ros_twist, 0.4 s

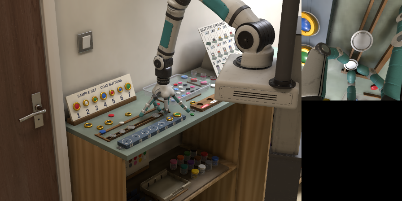R 472 -206 11, 0 -1 -100, 50 -87 1, 24, tips 0 -22 133, 113 -37 129, 11 15 133, -12 16 132, -112 -36 130. Base. Camera -89 1738 955, 28 -87 -40, -95 -30 -1

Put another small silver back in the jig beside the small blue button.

twist: {linear: {x: -0.002, y: 0.007, z: 0.023}, angular: {x: 0.03, y: -0.01, z: 0.08}}
gripper: {position: 0.009}
thumb: {thumb_x: 0.000, thumb_y: 0.009, thumb_z: -0.005}
index: {index_x: -0.019, index_y: 0.006, index_z: 0.017}
middle: {middle_x: 0.001, middle_y: 0.000, middle_z: -0.004}
ring: {ring_x: 0.002, ring_y: -0.001, ring_z: -0.003}
little: {little_x: 0.017, little_y: 0.006, little_z: 0.016}
cmd_vel: {linear: {x: 0.000, y: 0.000}, angular: {z: 0.000}}
